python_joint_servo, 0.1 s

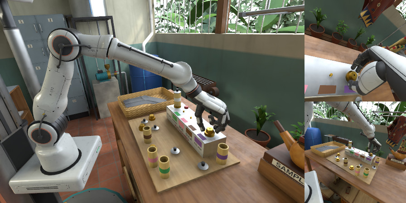R joints -5 22 94 -23 33 12, 746 58 133, 0 -2 -100, 100 -8 0, 39, tips 21 36 176, 34 96 178, 9 97 178, -14 57 94, -30 56 84. Torso joints 434. Base. Camera 518 -566 568, -3 91 -42, 100 0 -7
arm.servo_j([-0.094, 0.378, 1.642, -0.399, 0.580, 0.204])
arm.gripper.move(0.039)
arm.move_thumb(0.021, 0.036, 0.176)
arm.move_index(0.034, 0.096, 0.178)
arm.move_middle(0.009, 0.097, 0.178)
arm.move_ring(-0.014, 0.057, 0.094)
arm.move_little(-0.030, 0.056, 0.084)
torso.move(0.434)
base.move(0.000, 0.000, 0.000)

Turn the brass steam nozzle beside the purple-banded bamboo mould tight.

arm.servo_j([-0.045, 0.383, 1.636, -0.095, 0.558, -0.226])
arm.move_middle(0.008, 0.097, 0.178)
arm.move_ring(-0.014, 0.057, 0.093)
